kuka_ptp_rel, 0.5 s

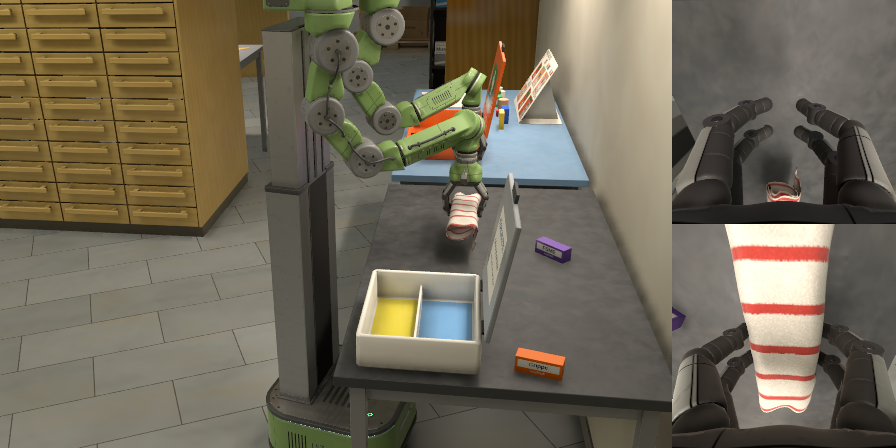R joints -35 -11 38 81 128 137 -27, 389 21 120, 1 0 -100, -99 -17 -1, 67, tips 18 -43 147, 18 40 146, -18 40 146, -18 -42 147. L joints 35 -33 54 92 119 149 -86, 325 369 160, 0 0 -100, 99 17 0, 25, tips 18 21 146, 18 -21 147, -18 -21 147, -18 21 147. Torso joints 845. Base. Camera 790 -1925 939, -35 85 -40, 93 37 -3

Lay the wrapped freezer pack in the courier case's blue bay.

R: PTP_REL {A1 11.91, A2 -17.03, A3 20.59, A4 1.94, A5 -7.62, A6 9.66, A7 -19.92}
R: GRIP(51.8)
L: PTP_REL {A1 0.02, A2 0.33, A3 -0.92, A4 0.32, A5 0.56, A6 -0.68, A7 0.53}
L: GRIP(25.6)
SET_torso({t1 3.0})
